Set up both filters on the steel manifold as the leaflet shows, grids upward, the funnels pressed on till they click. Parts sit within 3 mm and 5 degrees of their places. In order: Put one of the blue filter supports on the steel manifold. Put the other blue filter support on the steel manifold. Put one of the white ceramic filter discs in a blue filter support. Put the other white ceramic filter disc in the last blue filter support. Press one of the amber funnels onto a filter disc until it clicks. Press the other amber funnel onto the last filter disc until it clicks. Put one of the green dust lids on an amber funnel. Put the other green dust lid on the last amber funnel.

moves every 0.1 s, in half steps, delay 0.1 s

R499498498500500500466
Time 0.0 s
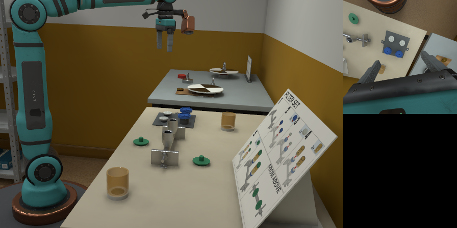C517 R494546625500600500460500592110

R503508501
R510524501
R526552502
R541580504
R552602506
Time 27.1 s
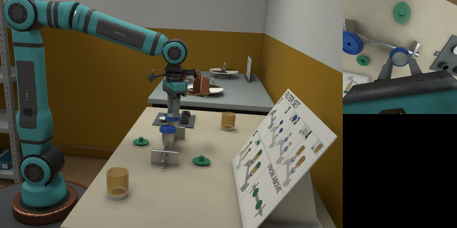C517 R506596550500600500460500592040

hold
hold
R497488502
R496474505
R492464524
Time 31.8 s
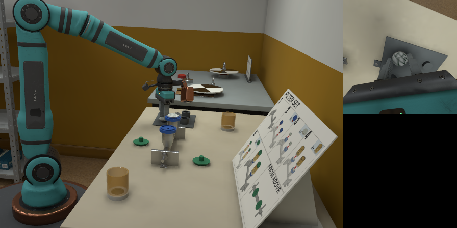C517 R496619610500600499460501592040

R499480498
R498458497
R496426483
R492406467
R490400437
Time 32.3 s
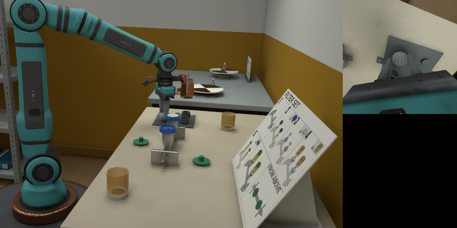C517 R496611608500600499460501592040

R488406410
R484428386
R483448370500500500500
R481466362
R480474357
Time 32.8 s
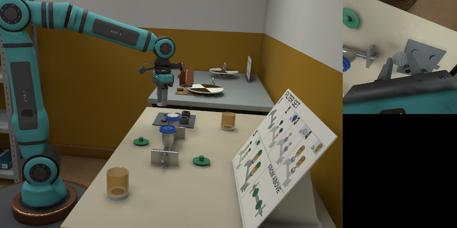C517 R493596587500600501460500592040

R482478356
R485478357
R489480356
R495480355
R502480355
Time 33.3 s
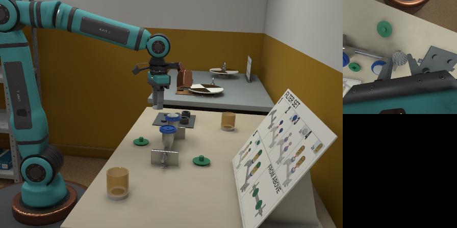C517 R491592558500600501460499592040

R512480355
R524480359
R538482362
R548488370
R552498382
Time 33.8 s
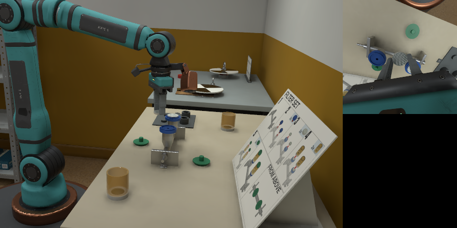C517 R496589530500600501460500592040

R543512409
R530522440
R515520468
hold
hold
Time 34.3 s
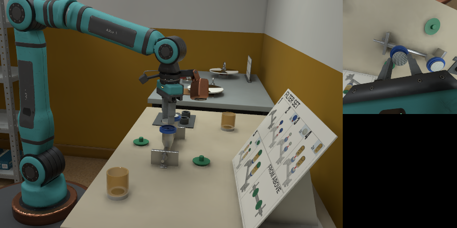C517 R502592518500600500460500592040

hold
hold
R498508501
R497516502
R497522502
R497522502
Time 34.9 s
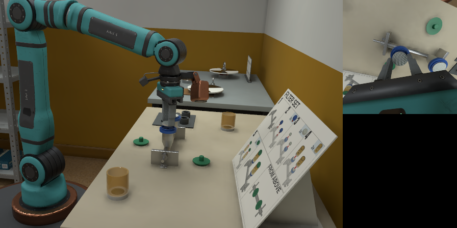C517 R502594518500600500460500592040

hold
hold
R498500501
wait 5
R497496502
hold
hold
R498498501500500500516
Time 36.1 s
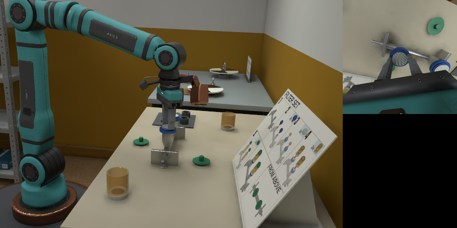C517 R502596518500600500460500592040

hold
hold
hold
R496488498
R494472494
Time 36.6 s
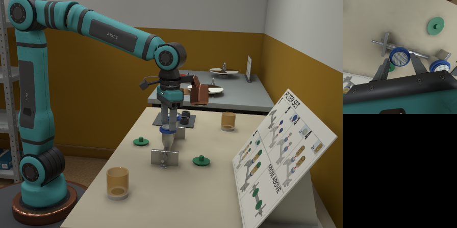C517 R502596518500600500460500592056

R482462473
R467462443
R452474409500500500522
R442488390
R437504379
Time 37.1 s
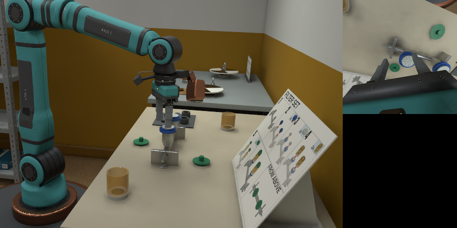C517 R496591506500600500460500592078

R435512375
R433518374
R434520371
R434522371
R434522371
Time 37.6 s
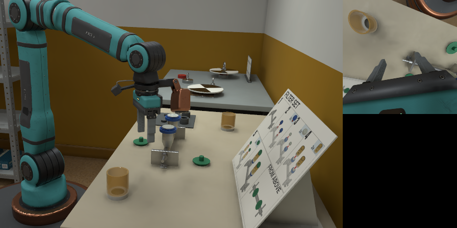C517 R483594481500600501460500592078

R435522375
R437520379
R443516396
R455514417
R469508446
